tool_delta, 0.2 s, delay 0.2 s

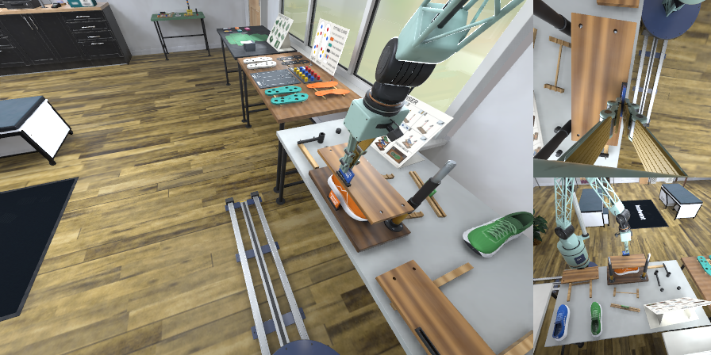R 280 482 491, -2 99 11, -95 1 -30, 4. Base. Head 37 48. Camera 731, 0 74 67, 100 0 0

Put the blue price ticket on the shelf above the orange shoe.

R502500506500502500496 B500500500 E500500
